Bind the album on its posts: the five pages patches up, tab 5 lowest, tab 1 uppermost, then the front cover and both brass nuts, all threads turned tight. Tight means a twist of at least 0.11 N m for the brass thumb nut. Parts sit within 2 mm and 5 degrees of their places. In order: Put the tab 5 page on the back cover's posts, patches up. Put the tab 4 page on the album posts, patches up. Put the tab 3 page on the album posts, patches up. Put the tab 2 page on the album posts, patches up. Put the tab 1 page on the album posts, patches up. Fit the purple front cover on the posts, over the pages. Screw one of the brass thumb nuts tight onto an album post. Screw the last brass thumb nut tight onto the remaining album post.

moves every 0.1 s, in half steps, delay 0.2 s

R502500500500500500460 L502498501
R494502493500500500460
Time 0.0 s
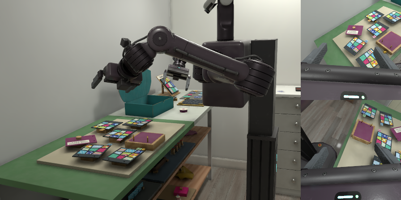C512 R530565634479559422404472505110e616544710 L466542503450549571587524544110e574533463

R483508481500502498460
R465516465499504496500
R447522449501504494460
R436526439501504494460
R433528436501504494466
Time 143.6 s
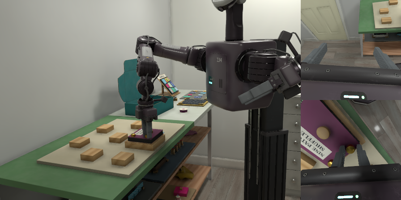C512 R493607564500600500554500416027e496512633 L555542431415549520535523591110e662533474

R503500503500392500500
R502498501500390500500e506476490
R500498502500390500500
R501498504500392500500
R500498502500392500500e508476490
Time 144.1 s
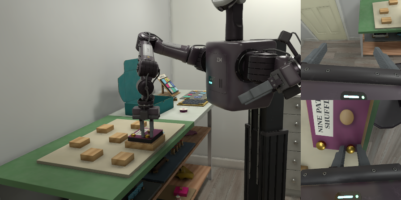C512 R493607564500600500600500501027e497507632 L555542431415549520535523591110e662533474

R500500502500392500500
R500500502500392500500e509474487
R500498502498390500500
R503498503498390500500
R503500503500392500500e511474485
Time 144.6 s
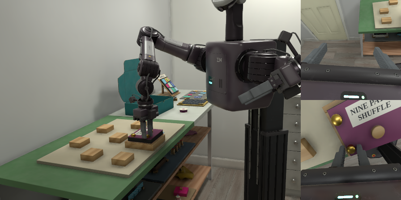C512 R493607564500600500550500587027e500500629 L555542431415549520535523591110e662534474

R500498502500392502500
R500498502500390502500e504490493
R503500503500390500500
R503500503500392500500e498504500
R500498502500392500500
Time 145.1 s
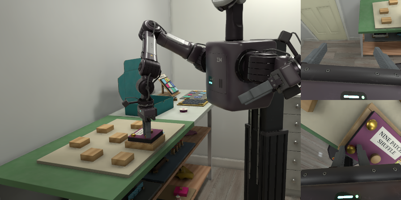C512 R493607564500600500450500587027e502496626 L555542431415549520535523591110e662534474

R500498502500392500500e496506501
R500498502500390500500
R502500501500390500500e500500498
R502500501500392500500
R502500501500392500500e498502499
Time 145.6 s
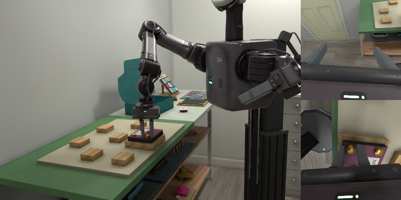C512 R493607564500600500400500501027e502496627 L555542431415549520535523591110e662533474

R500498502500392500500e498504500
R501498504500392500500
R501498504500398500500
R500498502500436500500
R500500502500478500500
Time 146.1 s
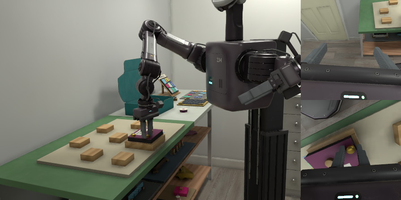C512 R493607564500600500448500415027e503494625 L555542431415549520535524591110e662534474

hold
R500500502500500500473
hold
hold
R503498503
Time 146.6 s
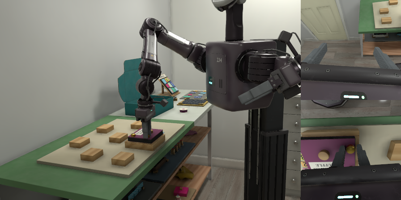C512 R493607564500600500465500406027e503493625 L555542431415549520535523591110e662534474

hold
hold
hold
hold
R500498502498548500500
R500498502498594500500
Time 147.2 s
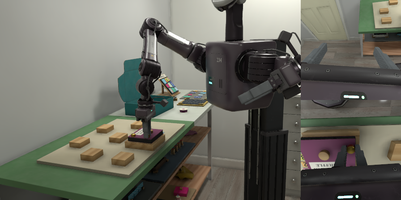C512 R493607564500600500465500406019e503493625 L555542431415549520535523591110e662534474

R500498502498608500500
R500498502500608500500e488522509
R502498501500608500500
R502498500498608500500
R500498500498608500500
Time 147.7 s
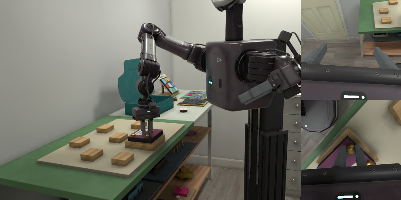C512 R493607564500600500403500476019e500500629 L555542431415549520535523591110e662533474

R500498500500608500500e493518504
R500498502500610500500
R500498502500610502500
R500498502500608502500
R500498500498608500500e495520503
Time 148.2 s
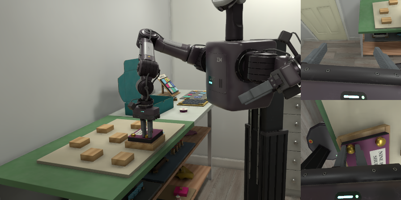C512 R493607564500600500431500572019e497507632 L555542431415549520535523591110e662533474

R500498500498610500500
R500498502500610500500
R500498502500608500500e498504500
R500498502500608500500e501492496
R500498502500608500500
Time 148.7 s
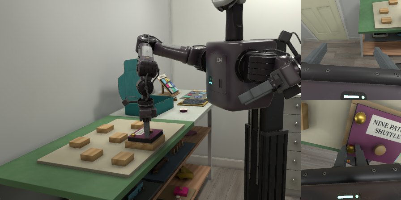C512 R493607564500600500527500596019e496511633 L555542431415549520535523591110e662533474

R500498502500608502500e499502496
R500498502500610500500e501496496
R500498502500610500500e500502498
R500498502500608500500e501494496
R500498502500608500500e501496496
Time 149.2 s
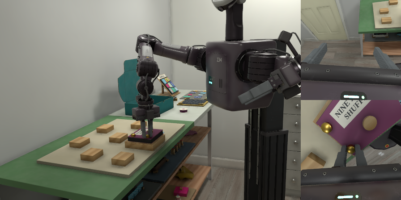C512 R493607564500600500597500525019e496512633 L555542431415549520535523591110e662533474

R500498502500610500500e500502498
R500498502500610502500e501494494
R500498502500608502500
R502498501500600500510e497512503
R502498501498564500508
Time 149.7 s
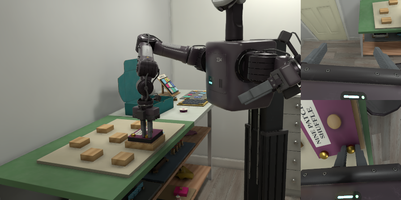C512 R493607564500600500570500429019e496511633 L555542431415549520535523591110e662533474

hold
hold
hold
R501500504500500500500
R501500504500492500500
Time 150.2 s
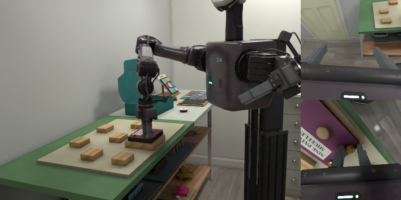C512 R493607564500600500548500412027e496513634 L555542431415549520535523591110e662533474

R501500504500454500500
R500500502500412500500e504482491
R502500501500394500500
R502498501500392500500
R500498502500392500500e506476490
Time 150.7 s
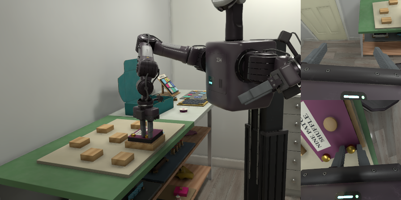C512 R493607564500600500587500451027e497510633 L555542431415549520535523591110e662534474

R501498504500390500500
R503498503500392502500
R502500501500392502500e507476488
R500498502500390500500
R500498502500390500500e509474487
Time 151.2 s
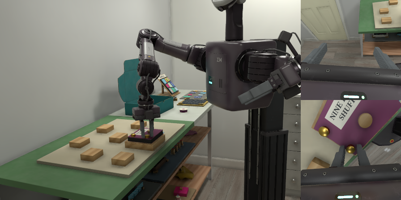C512 R493607564500600500587500550027e498504630 L555542431415549520535523591110e662533474

R500500502500392500500
R500498502500392500500
R501498504500392500500e513474487
R503498503498390500500e508486492
R502498501500390500500
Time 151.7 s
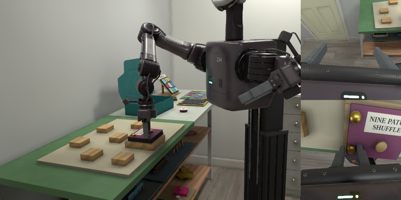C512 R493607564500600500501500600027e501497627 L555542431415549520535523591110e662533474

R500500502500392500500e497502497
R500500502500392500500e498504500
R502500501500392500500e498504500
R503498503500392500500e498504500
R501498504500390500500
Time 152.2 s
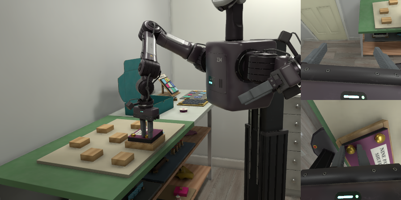C512 R493607564500600500414500551027e502496627 L555542431415549520535523591110e662534474

R500500502500390500500e501496496
R502498501500392500500e500500498
R500498502500392500500e498504500
R500500502500392500500
R502500501500390500500e496506501
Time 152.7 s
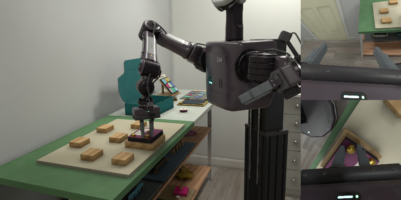C512 R493607564500600500413500451027e502496627 L555542431415549520535523591110e662533474

R502498501500398500500
R501500504500436500500
hold
R502498501
R500498502500500500473
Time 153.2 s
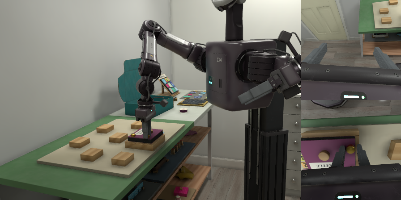C512 R493607564500600500465500406027e502496626 L555542431415549520535523591110e662533474

hold
hold
hold
hold
hold
hold
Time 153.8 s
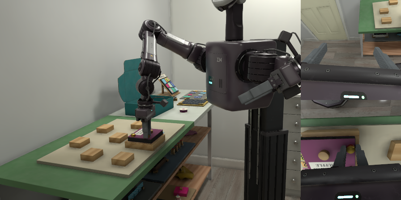C512 R493607564500600500465500406019e502495626 L555542431415549520535523591110e662533474

hold
R502498501498546500500
R502498501498594500500
R500500502498608500500
R500500502498608500500e490522509
R500498502498610500500
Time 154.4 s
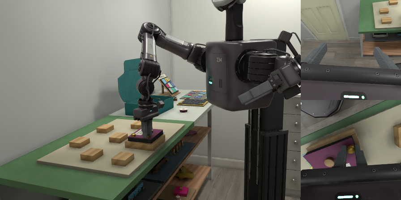C512 R493607564500600500421500439019e500500628 L555542431415549520535523591110e662533474

R500498502498610500500
R500498502500608500500
R500498502500608500500e493520504
R500500500500610500500
R500500500500610500500
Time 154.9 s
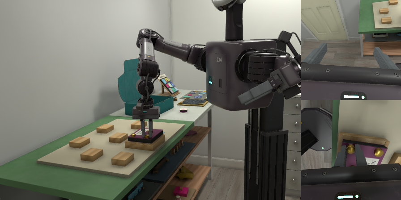C512 R494607564500600500407500538019e498506631 L555542431415549520535523591110e662533474

R500500502499608502500
R500498502499608502500e496518507
R500498502500610500500
R500498502500610500500e500500498
R500498502500608500500e501494496
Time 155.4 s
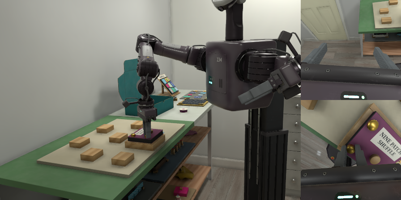C512 R493607564500600500486500599019e496512633 L555542431415549520535523591110e662533474

R500498502500608500500e500500498
R500498502500608500500e501494496
R500498502500610500500
R500500502500610500500e500498498
R500500502498608500500e502492493
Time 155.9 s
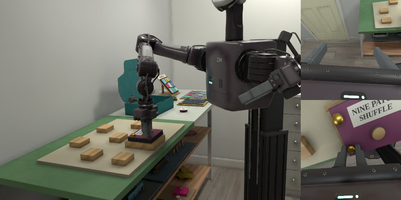C512 R493607564500600500579500562019e496512633 L555542431415549520535523591110e662533474

R500498502500608500500
R500498502500608500500e499504496
R500498502500610500500e501494496
R500498502500610500500
R500498502500608500500
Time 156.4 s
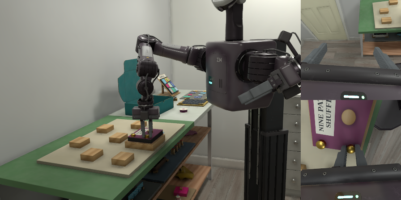C512 R493607564500600500593500464019e496511633 L555542431415549520535523591110e662533474

R500498502500602500510e496516501
R502498501498564500508
hold
R503500503500502500500
R501500504502492500500
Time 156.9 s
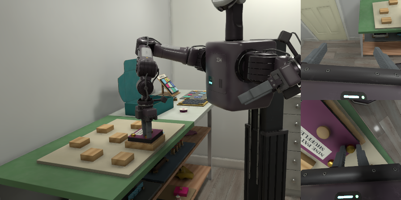C512 R493607564500600499548499412027e495514634 L555542431415549520535523591110e662533474

R501500504500454500500
R500500502500412500500e502484493
R503498503500394500500
R502498501500392502500e505476488
R502500501500392500500
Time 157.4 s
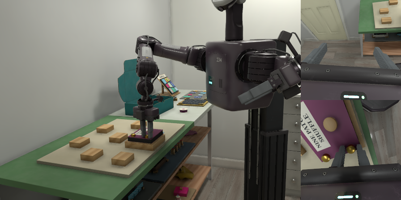C512 R493607564500600500587500451027e496512633 L555542431415549520535523591110e662533474

R500498502500390500500
R500498502498390500500e507476494
R503500503500392500500
R501498504500392500500
R500498502500390500500e509476486
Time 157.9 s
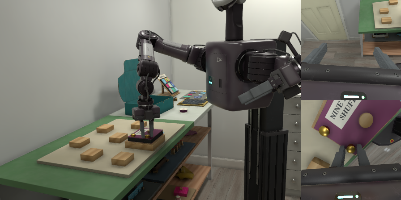C512 R493607564500600500587500550027e498505631 L555542431415549520535523591110e662533474

R500498502500392502500
R500500502499392502500
R502500501500392500500e509476487
R503498503500392500500
R501498504500390500500
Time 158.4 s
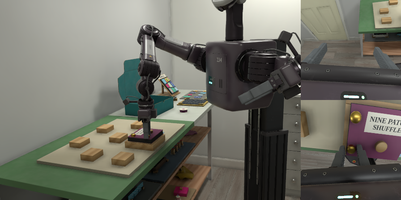C512 R493607564500600500501500600027e500499628 L555542431415549520535523591110e662533474

R500500502500390500500e502492493
R500498502500392500500
R502498501500392500500e500500498
R502500501500390500500
R503500503500392500500e498504500
